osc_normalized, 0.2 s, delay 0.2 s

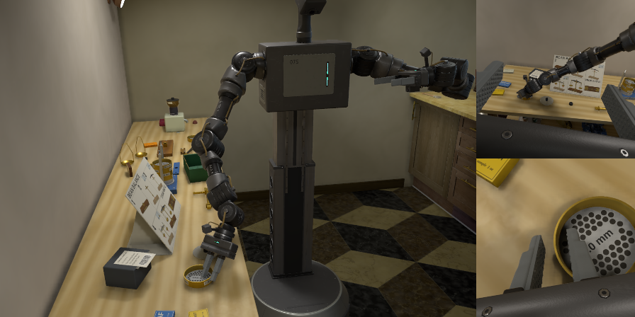R 653 -474 834, 50 -44 -75, -65 -76 0, 26. L 454 170 1387, 1 -100 -7, -99 -1 -13, 110. Base. Camera 1758 -502 1637, -93 11 -35, 13 99 -3

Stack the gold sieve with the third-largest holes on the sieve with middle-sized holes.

[0.000, 0.000, 0.000, 0.000, 0.000, 0.000, 0.53, 0.000, 0.000, 0.000, 0.000, 0.000, 0.000, -1.00, 0.000, 0.000, 0.000]
